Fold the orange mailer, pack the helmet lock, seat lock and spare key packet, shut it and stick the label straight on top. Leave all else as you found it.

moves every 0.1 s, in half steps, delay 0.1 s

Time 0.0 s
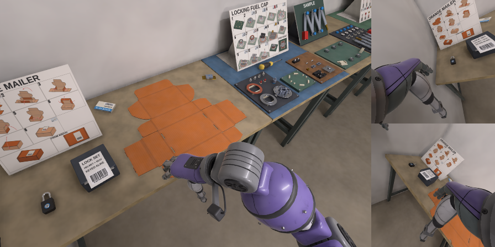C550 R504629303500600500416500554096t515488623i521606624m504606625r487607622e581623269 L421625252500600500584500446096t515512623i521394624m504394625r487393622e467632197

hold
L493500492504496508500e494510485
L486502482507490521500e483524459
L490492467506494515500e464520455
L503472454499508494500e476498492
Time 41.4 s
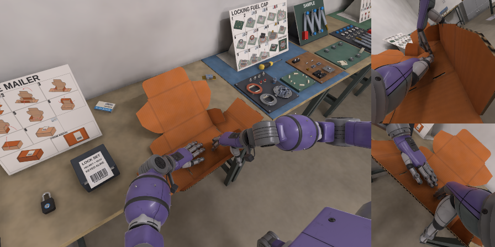C550 R546670352507600494425509565096t514483621i521603625m503605625r487604622e635629353 L508684346514598517433521429030t555396574i526356597m503346602r482355597e487617255

R504526498t501511504m501499501 L498464493i500503503
R510526490t501511503m501498501 L495464496i500499498m503525518
R515524481t501510503m502497501 L493472499490496503500m502514509
R512524484t501510503m502494502 L482462507486480489500m501504502e485474503
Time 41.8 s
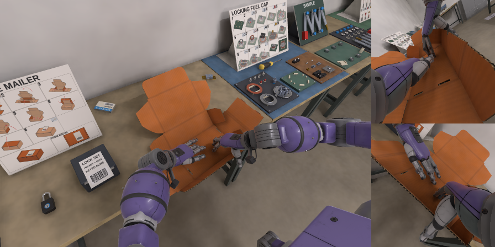C550 R547670350506600495425507566096t515489623i521603625m503610623r487604622e636629352 L507676345511599512433517428018t555396574i527358598m505368620r482355597e484613254

R509520489m502489503 L471446515481464475500m500498498e483470499
Rm503486504 L466438514482454468500m499483488e484472495
R503520492t500503500m503484504 L468444508482454468500m499479484
Rm503482504 L468448505482454468500m499483486
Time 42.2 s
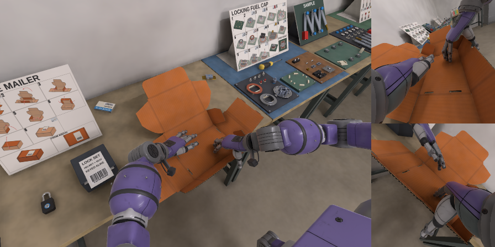C550 R548671349505600496425507566096t515493625i521604625m503613623r487604622e637630352 L502665347527596506457517411023t555397574i527357597m505360615r482355597e481608253

Rt500501500m503481504 L472456501481454465500
Rm503480504 L471460495483452467500m499497496
Rt500500499m503479503 L472464491483454467500
Rm503478503 L470468487483454467500m500499498
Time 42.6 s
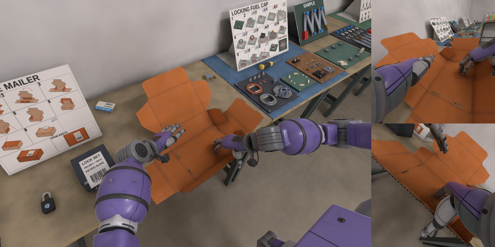C550 R547671350504600497425506566096t515494624i521604625m504611624r487604622e637630351 L497655347547588506494511401029t555396574i527357597m504348603r482355597e479604249

Rm502477503 L469476484482454468500
Rt501500500m502477503 L465480480482454468500e491474465
Rm502477503 L462486478483456467500e493476467
L450488479483454467500
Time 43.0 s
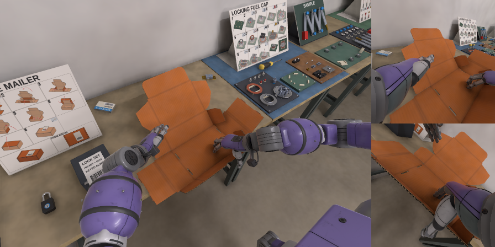C550 R547671350504600497425505566095t516494623i521604625m505605625r487604622e637630351 L489649343566574516531493405030t555396574i527357597m504347602r482355597e477598240

Rm501480502 L442494480483454467500
L430496486483456469500
Rm501480502 L426500491484460472500
L452500496491476483500
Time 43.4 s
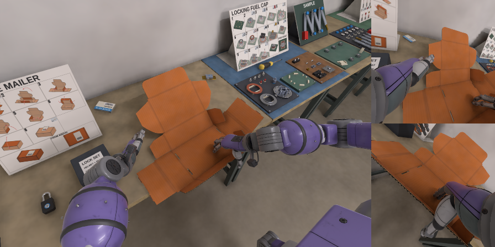C550 R547671350504600497425505566094t516494624i521604625m505604625r487604622e637630351 L478648340573561529554474420030t555396574i527357597m504347602r482355597e476596236

Rt499500500
hold
hold
Rm500482503
